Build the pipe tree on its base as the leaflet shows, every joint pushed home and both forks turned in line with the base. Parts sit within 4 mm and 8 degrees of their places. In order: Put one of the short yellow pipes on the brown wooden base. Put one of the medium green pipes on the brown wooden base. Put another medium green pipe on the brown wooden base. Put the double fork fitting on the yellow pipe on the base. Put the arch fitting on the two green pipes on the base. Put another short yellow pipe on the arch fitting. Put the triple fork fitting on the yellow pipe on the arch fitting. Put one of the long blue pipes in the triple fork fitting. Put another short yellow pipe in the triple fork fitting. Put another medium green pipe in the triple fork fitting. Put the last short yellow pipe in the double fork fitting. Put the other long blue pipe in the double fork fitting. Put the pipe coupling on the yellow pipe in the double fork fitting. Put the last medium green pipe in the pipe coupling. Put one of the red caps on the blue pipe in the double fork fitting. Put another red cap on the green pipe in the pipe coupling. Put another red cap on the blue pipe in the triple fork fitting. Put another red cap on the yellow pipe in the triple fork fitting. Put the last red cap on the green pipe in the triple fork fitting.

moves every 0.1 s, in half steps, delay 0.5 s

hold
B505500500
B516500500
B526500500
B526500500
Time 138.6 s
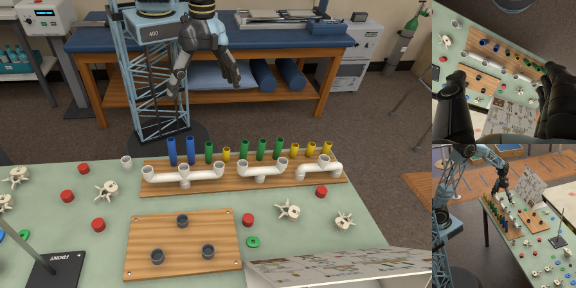C543 R493597407501600501587499549152t500408676i530590678m500590678r470590678e444455483

B515500500
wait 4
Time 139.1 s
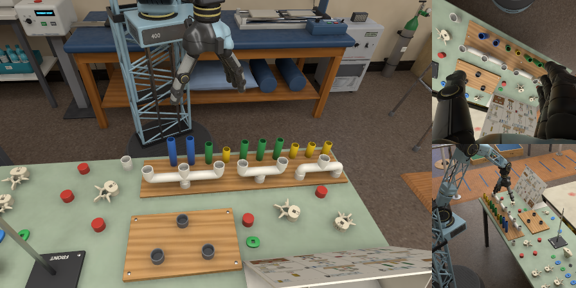C543 R497598400501600501587499549152t500408676i530590678m500590678r470590678e447455477

hold
hold
Ri500504498r500504498
Ri500515493r500515493
Ri500524487r500524487
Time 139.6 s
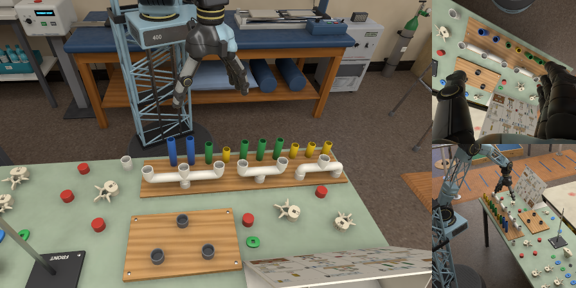C543 R498597398501600501587499549152t500408676i530590678m500590678r470590678e448455474

Ri500528483r500528483
Ri500522485r500522485
hold
hold
hold
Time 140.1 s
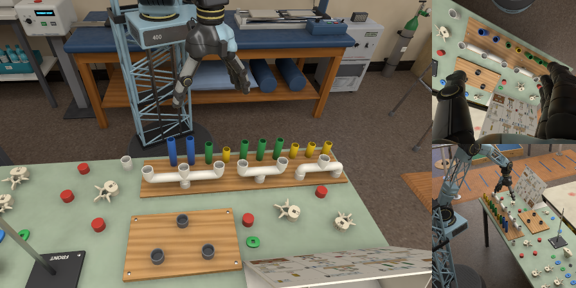C543 R498597398501600501587499549152t500408676i530599675m500590678r470599675e448455474

R521510506t500501500m500499500
R543522511t500504500m500496500
R566534517500496500500t500508500m500492500
R580540521500492500500t500510500m500490500
R589544524500486500500t500511500m500490500
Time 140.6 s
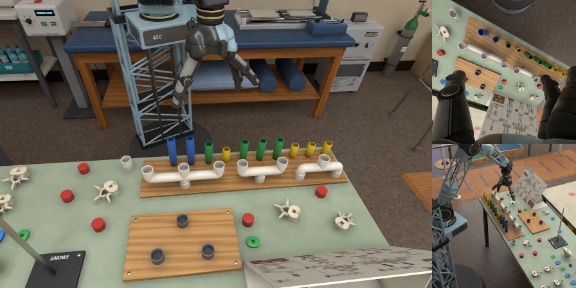C543 R498597398501600501587499549152t500407676i530624657m500590678r470624657e448455474

R596546524500484500500t500509499m500490499
R598548524497482499500t500508499m500490499
R596548526497482499500t500506499m500490499
R596548526499480498500t500506500m500490500
R596548524499480498500t500507500m500489500
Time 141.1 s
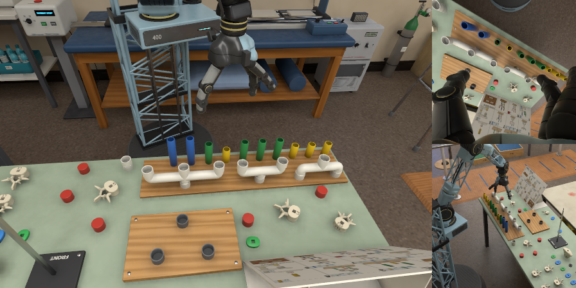C543 R513605402500600501585499552140t500416676i530625657m500580679r470625657e455459469

R594548525499480498500t500508500m500488500
R594548527497482499500t500509500m500488500
R596550526497484499500t500509500m500488500
R594552525499486498500t500509500m500488500
R582550520499490498500t500509500m500488500
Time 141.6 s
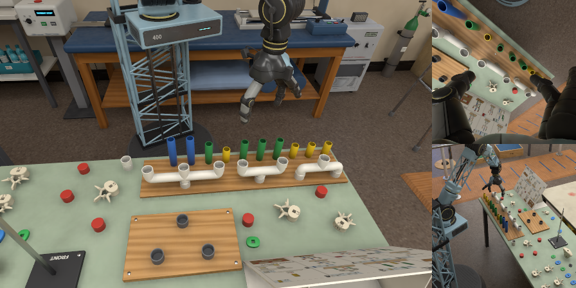C543 R539619409500600501575500566114t500427676i530625657m500565678r470625657e470468460

R568548516497492499500t500509500m500488500
R546540513t500509500m500490500
R526532509t500509500m500495500
R509518503t500510500m500496500
Rt500511500
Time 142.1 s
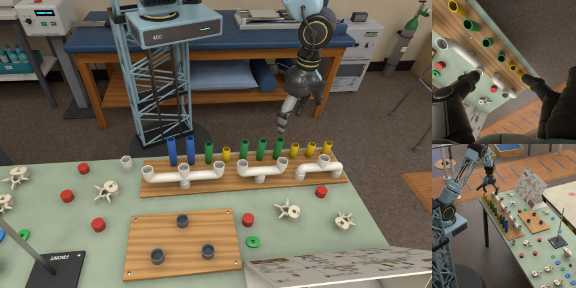C543 R565632416500600501564500577085t500439676i530625657m500547678r470625657e489481453

Rt500512500
Rt500502500m500496500
Rt500508498i500496504m500485496r500495504
R500502500t500502500i500501500m500501500r500501500
R499520498m500503501
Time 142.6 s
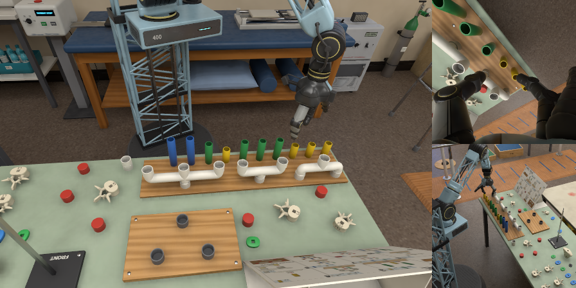C543 R574641419500600499562500579061t500451676i530625657m500536678r470625657e499489451

R497540499t500503501i500501499m500508502
R497556499
R500560500500502500500i500501499
R500552500t500501500i500502498
R500536500
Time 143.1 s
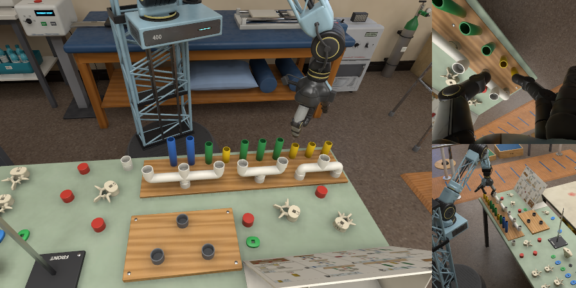C543 R574641419500600499562500579045t500460675i530624658m500529677r470623658e499489451

R498516501
R500504500
hold
hold
R500510500t500502500i500502498m500499500
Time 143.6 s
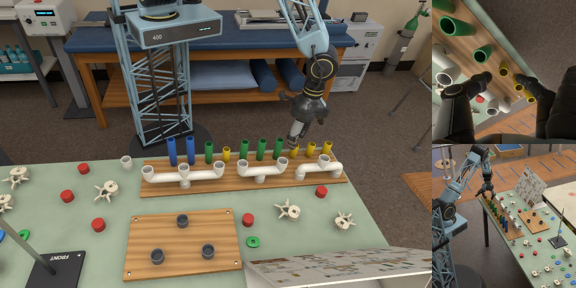C543 R574656418500600500563500578048t500463676i530623659m500534678r470625657e504497447

R501520502t500506500m500495500
R501528502
R501528502t500506500m500495500
R500524500t500506500m500495500
R500518500t500506500m500495500
R500510500t500506500m500495500
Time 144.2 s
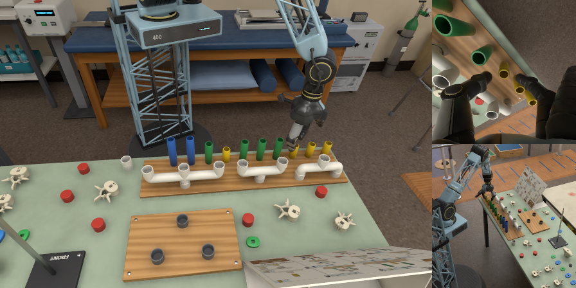C543 R574658418500600499563500578048t500463676i530623659m500534678r470625657e505499447

Rt500506500m500495500
Rt500505500m500495500
Rt500506500m500495500
Rt500502499m500497499
Rt500506498i500500499m500491497r500496504
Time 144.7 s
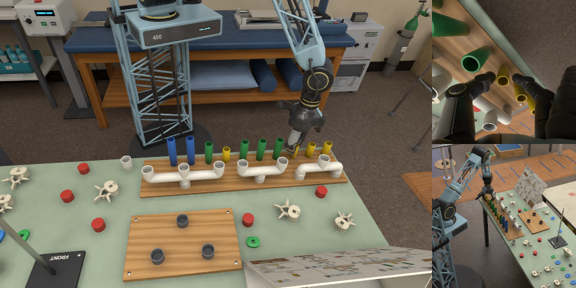C543 R574665419500600500563500578032t500471676i530622660m500527678r470625657e508504445

Rt500509496i500496503m500485494r500493506
Rt500511496i500493506m500484494
R499496498t500511496i500493505m500483494r500492506
R497478499i500495504r500492506
R498454501i500496503r500492506
R498428501i500494504r500492505
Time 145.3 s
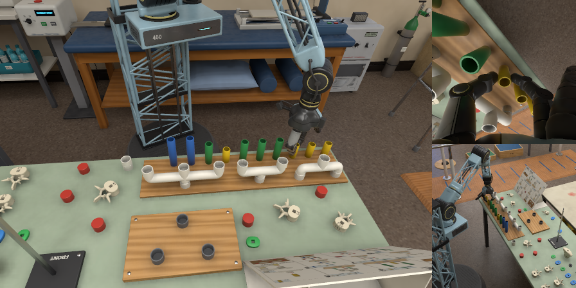C543 R574665419500600499563500578023t500476676i530621660m500523678r470625657e508504445

R495410497i500497502r500492505
R484402488r500492505
R469404476i500499501r500492505
R451420463502500499500r500493504
R432440452
